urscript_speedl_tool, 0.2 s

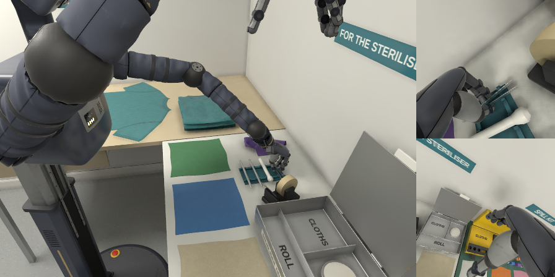R 130 98 468, 0 100 0, 100 0 -6, 96, tips 15 -12 123, 21 106 124, 4 106 125, -13 107 122, -28 104 102. L 278 737 868, 0 100 0, -99 0 -17, 6, tips 16 -34 125, 21 -55 126, 4 -55 125, -13 -52 123, -27 -51 110. Base. Camera 1611, -1 56 83, 100 1 0

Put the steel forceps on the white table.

speedl(in_tool([0.000, 0.000, 0.000, 0.00, 0.00, 0.00]), a=5) # right
rq_move(0) # right
set_thumb([0.000, 0.000, 0.000]) # right
set_index([0.000, 0.000, 0.000]) # right
set_middle([0.000, 0.000, 0.000]) # right
set_ring([0.000, 0.000, 0.000]) # right
set_little([0.000, 0.000, 0.000]) # right
speedl(in_tool([0.000, 0.000, 0.000, 0.00, 0.00, 0.00]), a=5) # left
rq_move(255) # left
set_thumb([0.000, 0.000, 0.000]) # left
set_index([0.000, 0.000, 0.000]) # left
set_middle([0.000, 0.000, 0.000]) # left
set_ring([0.002, 0.005, -0.006]) # left
set_little([0.000, 0.000, 0.000]) # left
set_base([0.000, 0.000, 0.00])
